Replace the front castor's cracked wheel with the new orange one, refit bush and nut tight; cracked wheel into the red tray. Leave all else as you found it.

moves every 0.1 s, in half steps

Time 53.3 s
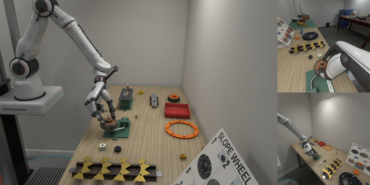C521 R463622478547582467442500419026t523534676i522600678m509562604r486557593l470556584e382493530

R500508500t501523494i503476494m500500495r500500496l501501496
R498506498t500521495i502480495m500500495r500500496l501501496
Rt501521494i503480494r500500496
Rt500523494i502479494m500500496r500501496l500501497
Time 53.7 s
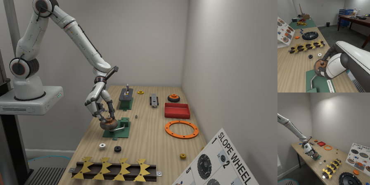C521 R463622478547582467442501419014t523541675i523592677m509561597r486557587l470557578e383493530

Rm500500496r500501496l500501497
Rm500500496r499501496l500501497
R498506500500500502500i503478494m500501496r499501496l500501497
hold
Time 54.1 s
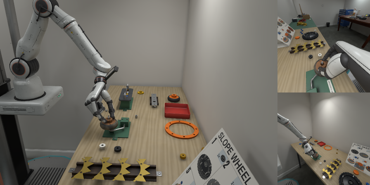C521 R463622478547582467442500419014t523541675i522592677m509561591r486558581l469558574e383493530

Rm500502498r500502498l500501498
hold
R498498500
R498486500m500501499r499502499
R498468498
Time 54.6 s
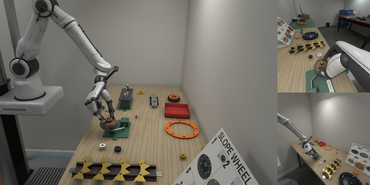C521 R463621478546582467442500419015t522541676i522592677m509564589r486560579l469559572e382493530

R496454500t501516496i503484495
R496458500t501508498i502491498m500500499r500501499l500501500
R496470500i501492498
R498484498
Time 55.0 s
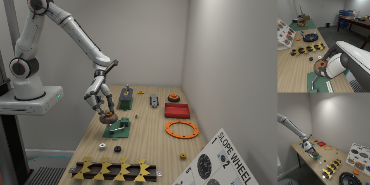C521 R463614478546582467442500419016t522540676i522593677m509564588r486562579l468560572e376490530

Ri501492498m500500501l501499500
hold
R498498500t501511497i502489497
Rt501516496i502485496r500500501l501500501
